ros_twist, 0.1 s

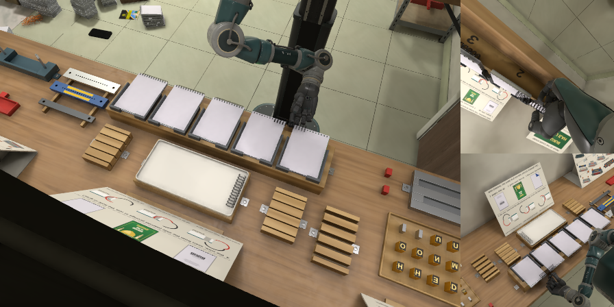R 358 59 77, 94 1 34, 34 2 -94, 12, tips 17 28 106, 17 67 107, 6 43 74, -10 40 66, -22 39 60. Base. Camera 935 83 817, -46 -18 -87, -38 93 1

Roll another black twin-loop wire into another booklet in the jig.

twist: {linear: {x: 0.015, y: -0.001, z: -0.001}, angular: {x: 0.00, y: 0.00, z: 0.00}}
gripper: {position: 0.012}
thumb: {thumb_x: 0.000, thumb_y: 0.000, thumb_z: 0.000}
index: {index_x: 0.000, index_y: 0.000, index_z: 0.000}
middle: {middle_x: 0.000, middle_y: 0.000, middle_z: 0.000}
ring: {ring_x: 0.000, ring_y: 0.000, ring_z: 0.000}
little: {little_x: 0.000, little_y: 0.000, little_z: 0.000}
cmd_vel: {linear: {x: 0.000, y: 0.000}, angular: {z: 0.00}}
